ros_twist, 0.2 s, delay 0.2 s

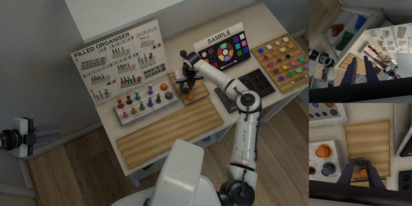R 585 -304 37, 0 0 -100, -13 -99 0, 37. L 478 291 261, 21 -62 -76, 80 -34 50, 23. Base. Camera 67 22 1284, 36 -11 -92, -31 -95 -1

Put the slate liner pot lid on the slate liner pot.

right_twist: {linear: {x: 0.000, y: 0.000, z: -0.008}, angular: {x: 0.00, y: 0.00, z: 0.00}}
right_gripper: {position: 0.037}
left_twist: {linear: {x: 0.000, y: 0.000, z: 0.000}, angular: {x: 0.00, y: 0.00, z: 0.00}}
left_gripper: {position: 0.023}
cmd_vel: {linear: {x: 0.000, y: 0.000}, angular: {z: 0.00}}
